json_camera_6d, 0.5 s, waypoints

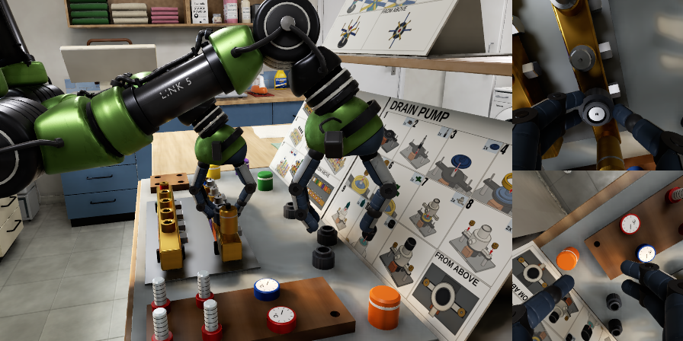R 105 61 515, 2 95 30, -97 -5 23, 50, tips 0 -34 145, 12 33 147, -12 33 146. L -59 68 743, 2 95 30, 99 1 -10, 29, tips 0 24 145, 12 -22 146, -12 -23 147. Base. Camera 377, -2 -95 -30
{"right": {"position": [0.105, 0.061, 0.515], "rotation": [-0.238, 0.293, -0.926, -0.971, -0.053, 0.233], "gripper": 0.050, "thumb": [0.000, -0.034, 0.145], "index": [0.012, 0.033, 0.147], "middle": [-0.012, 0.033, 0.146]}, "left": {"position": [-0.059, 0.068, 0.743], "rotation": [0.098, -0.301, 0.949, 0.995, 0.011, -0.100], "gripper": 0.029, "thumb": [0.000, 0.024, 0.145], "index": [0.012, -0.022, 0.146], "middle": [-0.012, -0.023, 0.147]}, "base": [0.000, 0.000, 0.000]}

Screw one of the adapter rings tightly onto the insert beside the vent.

{"right": {"position": [0.106, 0.061, 0.515], "rotation": [-0.238, 0.293, -0.926, -0.971, -0.053, 0.233], "gripper": 0.050, "thumb": [0.000, -0.034, 0.145], "index": [0.012, 0.033, 0.147], "middle": [-0.012, 0.033, 0.146]}, "left": {"position": [-0.059, 0.068, 0.743], "rotation": [0.129, -0.295, 0.947, 0.991, 0.016, -0.131], "gripper": 0.037, "thumb": [0.000, 0.027, 0.145], "index": [0.012, -0.026, 0.146], "middle": [-0.012, -0.027, 0.147]}, "base": [0.000, 0.000, 0.000]}
